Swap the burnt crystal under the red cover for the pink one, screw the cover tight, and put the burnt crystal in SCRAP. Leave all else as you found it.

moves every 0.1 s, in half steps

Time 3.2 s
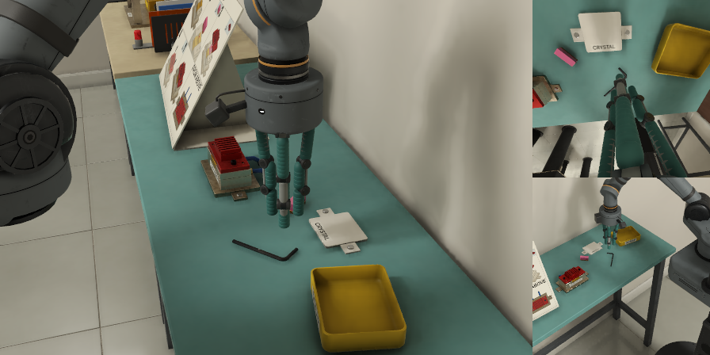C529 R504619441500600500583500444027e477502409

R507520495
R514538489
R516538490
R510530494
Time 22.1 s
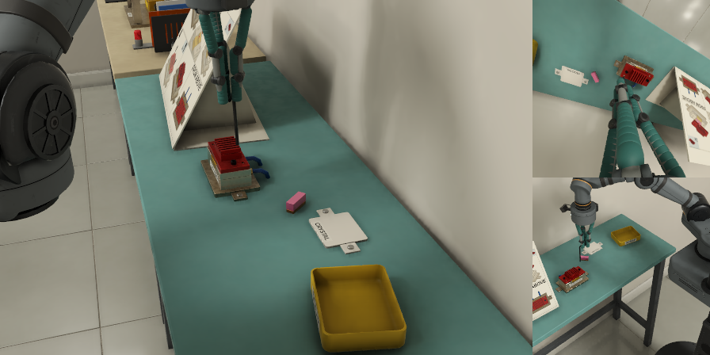C529 R482591482503600499402503518010e462509426

R488508519501530498500
R496506509
R498502504500502500500
hold
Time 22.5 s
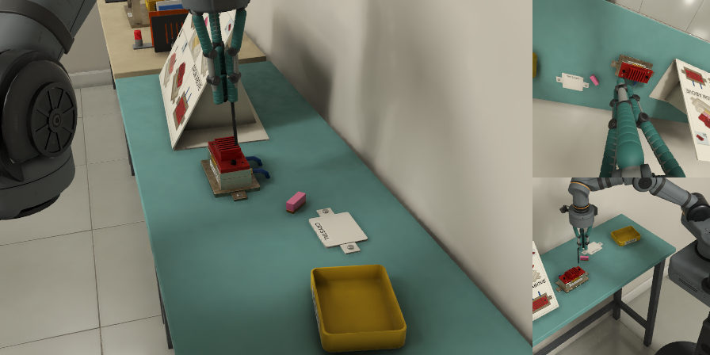C529 R481592484503600499403504526010e461511429

hold
R501500498
hold
hold
hold
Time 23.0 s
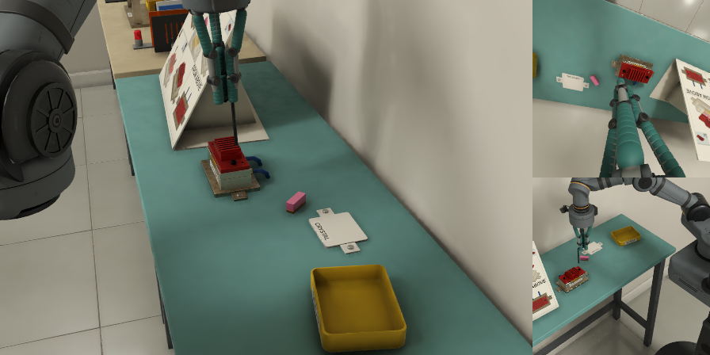C529 R481592484503600499403504526010e461511429

R499514502500498500500
R498530504500494500500
R498532504
R499526502
